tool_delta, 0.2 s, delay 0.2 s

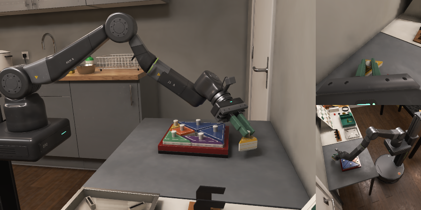R 263 305 802, 42 57 -70, -86 0 -51, 16. Base. Camera 387, -1 25 97, 100 5 0

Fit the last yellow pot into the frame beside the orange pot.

R533513450522494481484 B500500500
